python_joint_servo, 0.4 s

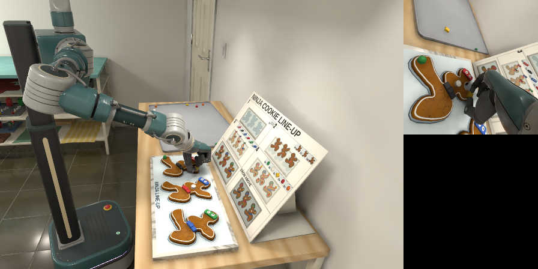R joints 83 112 -107 99 117 -34 -63, 333 -554 21, 9 -18 -98, 89 45 0, 3, tips 17 33 106, 19 58 108, 7 44 67, -10 42 60, -21 40 54. Torso joints 687. Base. Camera -67 -1187 554, 48 74 -46, 85 -52 5
arm.servo_j([1.455, 1.963, -1.869, 1.730, 2.036, -0.595, -1.101])
arm.gripper.move(0.003)
arm.move_thumb(0.017, 0.033, 0.106)
arm.move_index(0.019, 0.058, 0.108)
arm.move_middle(0.007, 0.044, 0.067)
arm.move_ring(-0.010, 0.042, 0.060)
arm.move_little(-0.021, 0.040, 0.054)
torso.move(0.687)
base.move(0.000, 0.000, 0.000)

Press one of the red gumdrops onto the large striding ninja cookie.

arm.servo_j([1.423, 1.988, -1.759, 1.789, 1.990, -0.664, -1.015])
arm.gripper.move(0.014)
arm.move_thumb(0.017, 0.026, 0.108)
arm.move_index(0.018, 0.067, 0.108)
arm.move_middle(0.007, 0.044, 0.071)
arm.move_ring(-0.010, 0.042, 0.062)
arm.move_little(-0.021, 0.039, 0.057)
